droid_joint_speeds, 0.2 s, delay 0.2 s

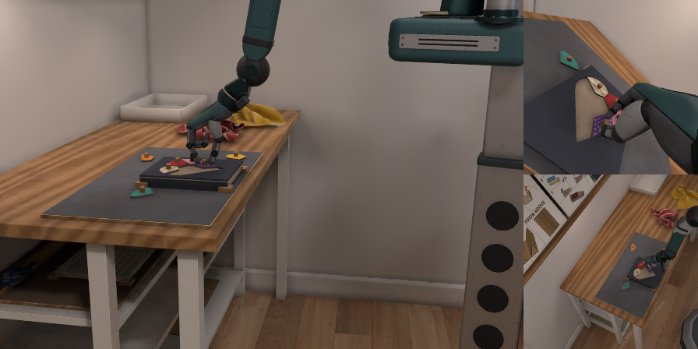R joints -18 63 106 -27 1, 562 178 854, -1 1 -100, 96 29 0, 7, tips 15 31 124, 16 63 125, 7 43 70. Torso joints 803. Camera -166 1413 1207, 41 -87 -26, -90 -43 1

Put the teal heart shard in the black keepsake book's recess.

[-0.12, -0.12, -0.07, 0.19, -0.01, 0.91, 0.000, 0.000, 0.000, 0.000, 0.000, 0.000, -0.005, 0.003, 0.008, 0.000]
